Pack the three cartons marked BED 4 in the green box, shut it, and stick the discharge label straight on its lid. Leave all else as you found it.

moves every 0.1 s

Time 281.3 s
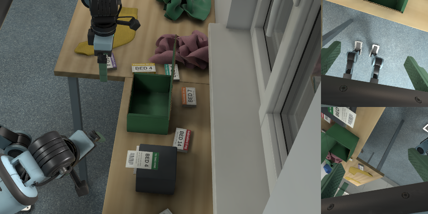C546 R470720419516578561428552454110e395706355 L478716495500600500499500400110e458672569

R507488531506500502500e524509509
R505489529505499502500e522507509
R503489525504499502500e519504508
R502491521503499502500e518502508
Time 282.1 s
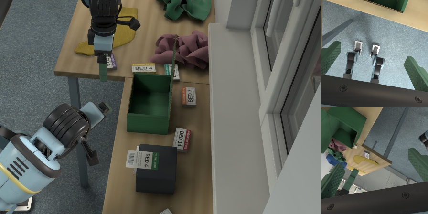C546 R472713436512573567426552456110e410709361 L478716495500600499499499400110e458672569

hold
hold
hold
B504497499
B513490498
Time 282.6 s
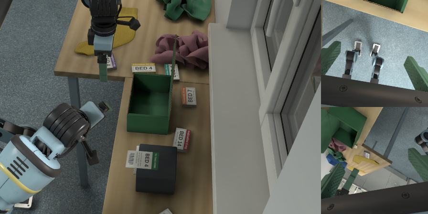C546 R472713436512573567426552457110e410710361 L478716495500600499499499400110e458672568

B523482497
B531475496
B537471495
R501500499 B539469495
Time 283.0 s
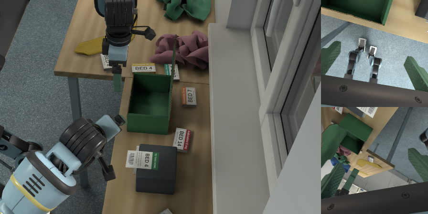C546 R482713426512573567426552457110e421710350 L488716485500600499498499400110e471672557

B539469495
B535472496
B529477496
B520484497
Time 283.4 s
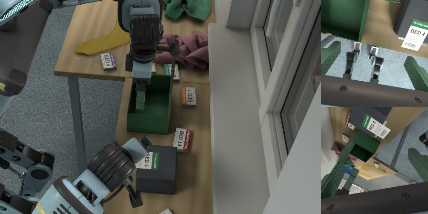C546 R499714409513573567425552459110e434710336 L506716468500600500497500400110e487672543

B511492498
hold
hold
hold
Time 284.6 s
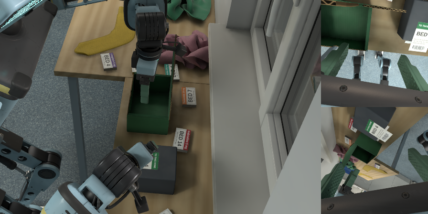C546 R501713407514573567425552459110e436710334 L509720477501600497482497402079e489676553

L503516548498518499500e487515549
L503516547498518499500e483512548
L503516547497518499500e480513546
L503517547497518498500e477515545
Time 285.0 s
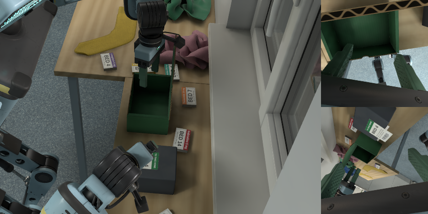C546 R501713407514573567425552459110e436709334 L510727498502600492455494411072e482682574

L503516547497517498500e475514541
L504515547498517498500e473512538
L505516547498518497500e472512534
L505518546497518497500e470511532
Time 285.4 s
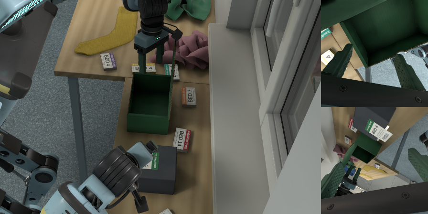C546 R501713407514573567425552459110e436710334 L512734519503599488433493426072e470689591

L508517545497519497500
L512517545498520496500
L516518542498522496500
L521520540498524496500
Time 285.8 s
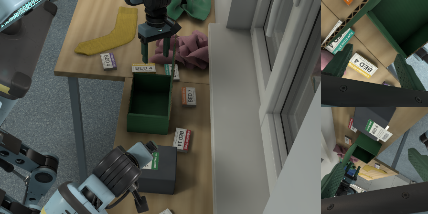C546 R501713407514573567425552459110e436709334 L517742539503598483414494450072e459693601

L526522537499525496500
L528523532501524496500
L526521524502522497500
L521518517502518498500e510503492
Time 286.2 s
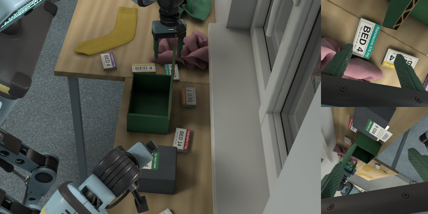C546 R501713407514573567425552459110e436709334 L528752553502598482401498483072e460697600

L512510509501510498500
hold
hold
hold
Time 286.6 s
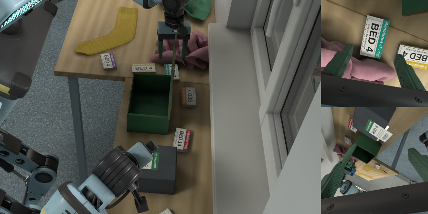C546 R501713407514573567425552459110e436709334 L531754556501598483400500492072e461697599

L502512496
L503523493
L502527492
L502525492500501500500
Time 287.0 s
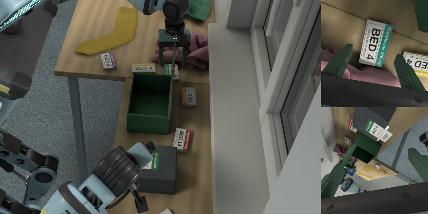C546 R501713407514573567425552459110e436709334 L532762553502598483400500492072e463700598

L501521494
L500516496
L500509498
L500503499
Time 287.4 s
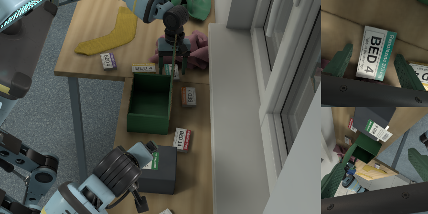C546 R501713407514573567425552459110e436709334 L532769551501598483400500493072e464703596

hold
hold
L500500500500500500472
hold
hold
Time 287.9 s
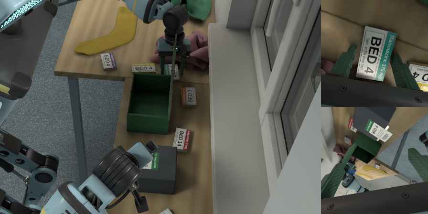C546 R501713407514573567425552459110e436709334 L532769551501598483400500493052e464703596

hold
L500499500500499500500
L498495499497495500500
L495489497494491500496
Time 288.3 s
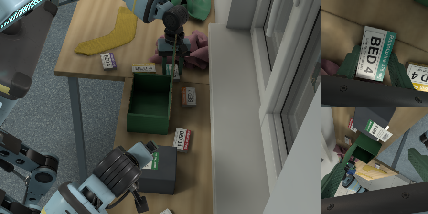C546 R501713407514573567425552459110e436709334 L532769551502598482400500491047e463703597

L490483496492486500500
L486478495491482500500e480490517
L479473493492478501500
L474468491493474502500
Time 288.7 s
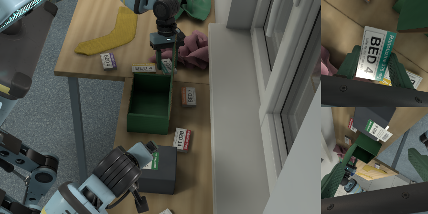C546 R501713407514573567425552459110e436710334 L526759549509595471407497464047e455699604

L472467486497471504500
L473468480500469505500
L477474470503470506500
L482480461505471507500
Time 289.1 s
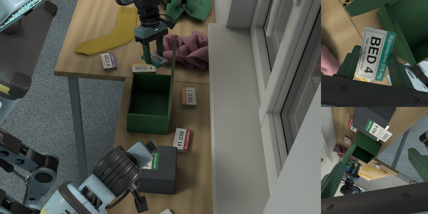C546 R501713407514573567425552459110e437710334 L514745540516596475432492427047e450695607

L489488454506472506500e539493474
L494494451506472505500e545493466
L498501450505473503500
L500506452504475501500
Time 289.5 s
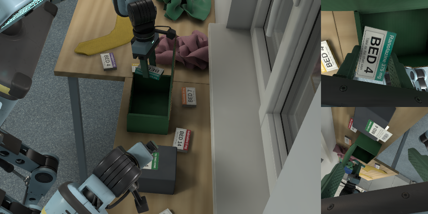C546 R501713407514573567425552459110e437710334 L511742518516598490467496406047e468693593

L503508457503478500500
L504508466503483500500
L503505482502490500500
L501502494
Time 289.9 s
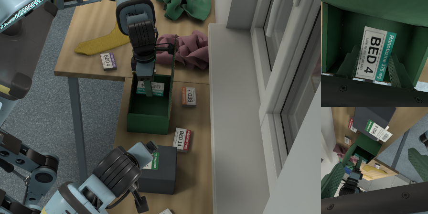C546 R501713407514573567425552459110e437710334 L512745504517599499491500400047e480694578

hold
hold
L498516498
L497533496500499500500e500514498
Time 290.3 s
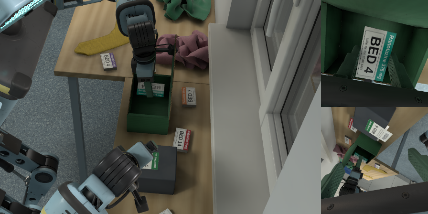C546 R501713407514573567425552459110e437710334 L512748504517599499493500400047e480696578

L498542497e499518499
L500542499e498519499
L500535500e498516499
L500524500
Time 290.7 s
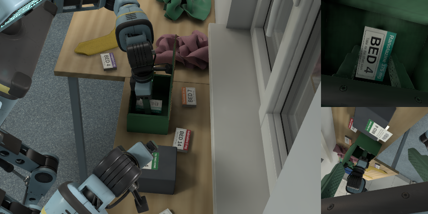C546 R501713407514573567425552459110e436709334 L511765503517599499493500400047e480703577

L500511500
hold
L500500500
hold
L500500500500500500525
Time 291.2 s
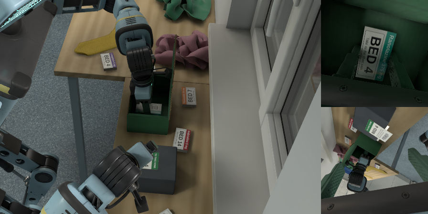C546 R501713407514573567425552459110e436709334 L511768503517599499493500400047e479705577

hold
hold
hold
L500498501500501500500
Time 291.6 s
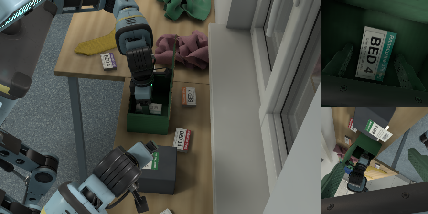C546 R501713407514573567425552459110e436709334 L511768503517599499493500400072e479705577

L498487504500507500500
L496473507499514501500
L493463512500520502500
L491459517500524502500
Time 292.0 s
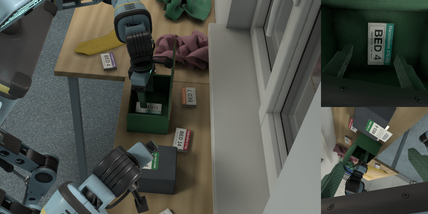C546 R501713407514573567425552459110e436709334 L509756507515599495470500405072e477700582

L488464522501525502500
L484471527501525502500e480482525
L480481533502525503500e474486530
L476490538503526503500
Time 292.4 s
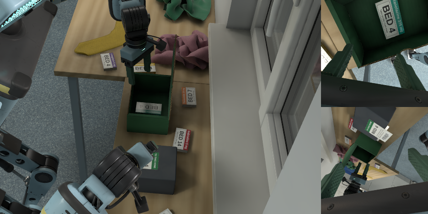C546 R501713407514573567425552459110e436709334 L503745518510599492440500420072e468692593

L473499540503525503500
L473505541503523503500
L474508541503520503500
L474510541503518502500
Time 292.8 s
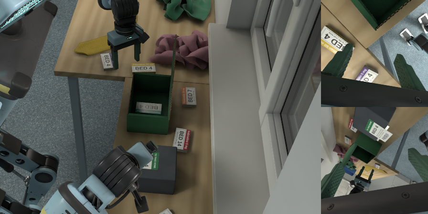C546 R501713407514573567425552459110e436710334 L490746538503600494415500448072e451692606

L474510541503516502500
L473511541503515502500
L474511540503514501500
L475511538503512501500
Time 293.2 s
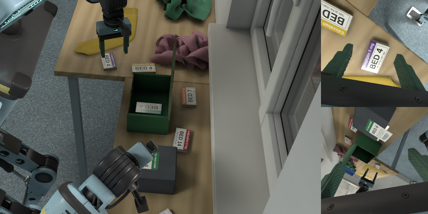C546 R501713407514573567425552459110e436710334 L480751553501600497406500465072e431692615

L478510533502509501500
L483508526501507500500
L491504514501504500500
L497501504
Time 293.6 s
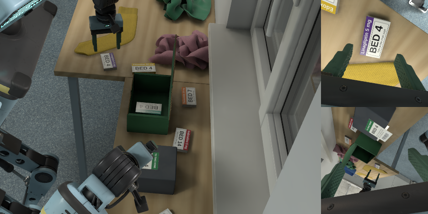C546 R501713407514573567425552459110e436710334 L472754565500600500403500476072e416691617

hold
hold
L502512499
L504524497
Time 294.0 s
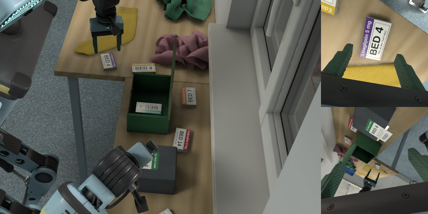C546 R501713407514573567425552459110e437710334 L473757564500600500403500476072e417691617

L504527497
L502524497
L501520498
L501516498
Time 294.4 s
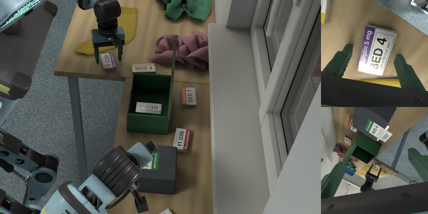C546 R501713407514573567425552459110e437710334 L474767563500600500403500476072e421693617

L501509499
hold
hold
hold
L500500500500500500473
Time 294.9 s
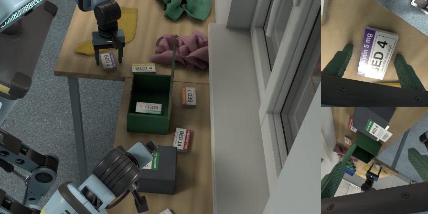C546 R501713407514573567425552459110e437710334 L474769563500600500403500476072e422694617

hold
hold
hold
L500500500500500500495
hold
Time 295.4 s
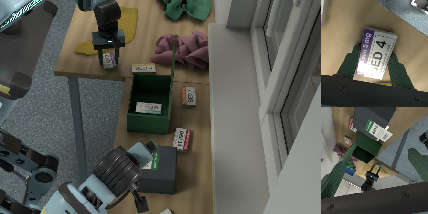C546 R501713407514573567425552459110e436710334 L474769563500600500403500476047e422694617

L502495496500497500500
L507486488499492500500
L514477480498486499500
L519470474497481499500e527498494
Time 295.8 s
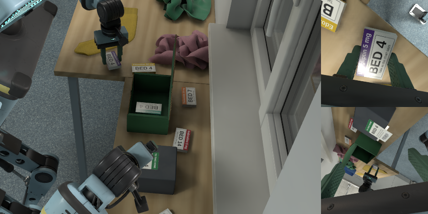C546 R501713407514573567425552459110e436710334 L477763558501600498407500464047e426694616

L520467470497479499500
L521465468497478499500
L521469467497478500500
L524473465498477500500
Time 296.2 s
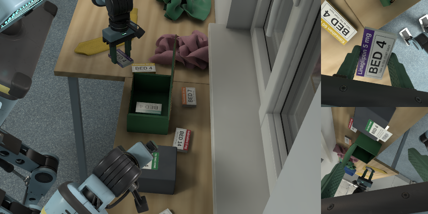C546 R501713407514573567425552459110e437710334 L486749544503600494423499436047e441692611

L525479463499477501500
L527484461500477502500e548493471
L528490460500476502500e546492467
L528496459501476502500
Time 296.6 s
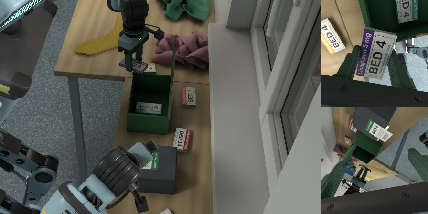C546 R501713407514573567425552459110e436709334 L499741525502600495454497411047e462690599

L527501458502477502500
L526504459502477502500
L523507463502479501500
L519509468502482500500
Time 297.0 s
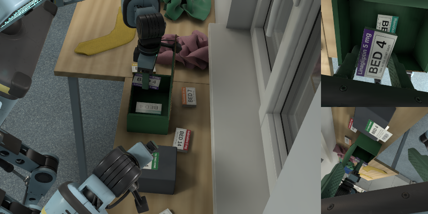C546 R501713407514573567425552459110e436709334 L510744508500600499485499401047e478690581

L512508479501488500500
L505504491500495500500
hold
hold
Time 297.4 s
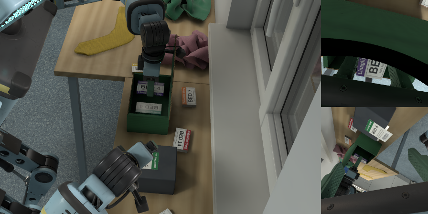C546 R501713407514573567425552459110e436709334 L512745504500600500493500400047e482691575

hold
hold
L499514497500499500500
L499529495e502511496
L499536496500499500500e501514497
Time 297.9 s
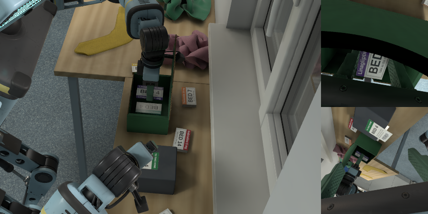C546 R501713407514573567425552459110e436709334 L512751503500600500494500400047e482694574

L500535499e500516498
L500528500e499513500
L500521500
L500510500
